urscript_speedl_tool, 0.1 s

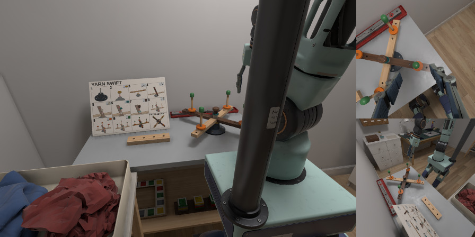R 299 219 729, 7 94 33, 98 0 -22, 70. Base. Camera 487, -1 44 90, 100 3 0

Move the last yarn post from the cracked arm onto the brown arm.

halt
